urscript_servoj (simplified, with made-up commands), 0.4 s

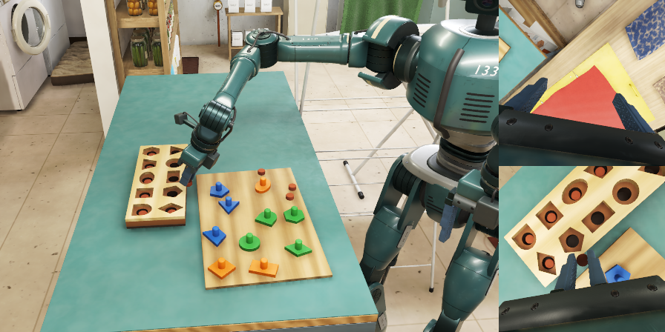R joints 89 55 -101 84 -115 82 102, 543 -430 77, 15 -40 -90, -93 -37 1, 19. L joints 103 50 -89 94 -80 101 -134, 480 254 239, 0 0 -100, 0 100 0, 110. Torso joints 443. Base. Camera 1133 421 755, -58 -62 -53, -73 69 0
right: servoj([1.5477, 0.9577, -1.7712, 1.4607, -2.0010, 1.4290, 1.7731])
right: rq_move(211)
left: servoj([1.8019, 0.8643, -1.5470, 1.6486, -1.4034, 1.7562, -2.3377])
left: rq_move(0)
set_torso([0.443])
set_base([0.000, 0.000, 0.0000])

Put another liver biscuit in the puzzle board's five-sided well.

right: servoj([1.5152, 0.8906, -1.7603, 1.2390, -1.9811, 1.3555, 1.6451])
right: rq_move(214)
left: servoj([1.8026, 0.8641, -1.5466, 1.6486, -1.4028, 1.7570, -2.3377])
set_base([0.000, 0.000, 0.0001])
